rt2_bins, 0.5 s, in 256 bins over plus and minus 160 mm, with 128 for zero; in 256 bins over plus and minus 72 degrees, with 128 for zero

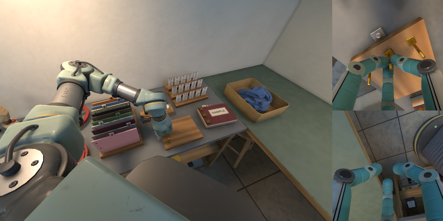R 163 -587 242, 0 0 -100, 0 100 0, 22, tips 0 -19 147, 16 9 146, -16 9 146. L 402 209 57, 14 -7 -99, 68 73 4, 1, tips 0 14 146, 5 -3 145, -5 -2 145. Base. Head 28 48. Camera 94 36 624, 59 31 -75, 46 -89 0

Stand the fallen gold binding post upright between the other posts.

0 128 127 128 128 128 128 215 128 128 128 128 128 128 128 128 128 132 124 127 135 136 128 255 128 128 128 128 128 128 128 128 128 128 128 128 128 128
